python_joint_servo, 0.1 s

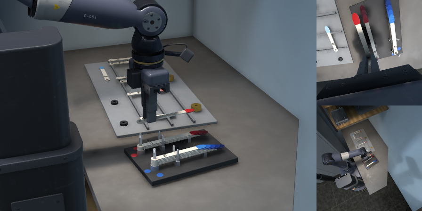R joints 92 -3 107 0 76 -10, 49 -273 876, 0 0 -100, -99 -13 0, 11. Torso joints 293. Base. Camera -954 25 1402, 86 -27 -43, -31 -95 -1
arm.servo_j([1.613, -0.044, 1.861, 0.002, 1.323, -0.171])
arm.gripper.move(0.011)
torso.move(0.293)
base.move(0.000, 0.000, 0.000)

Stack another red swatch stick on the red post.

arm.servo_j([1.680, -0.046, 1.885, -0.006, 1.300, -0.246])
arm.gripper.move(0.000)
